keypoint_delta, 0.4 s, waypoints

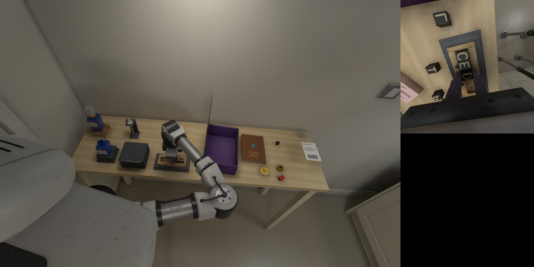R -87 877 548, 0 100 0, -5 0 -100, 25. Base. Camera 927, 4 78 63, 100 -6 0

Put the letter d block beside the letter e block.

R503507500499499475502500525 B500500500
